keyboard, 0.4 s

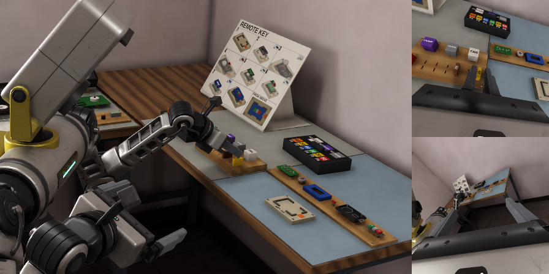R -50 504 928, 50 15 85, 77 37 -52, 110. L 130 727 1713, 71 58 39, 49 0 -87, 18. Base. Camera 792, 3 37 93, 100 -7 0

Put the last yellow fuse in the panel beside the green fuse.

L> d9 f18 w5
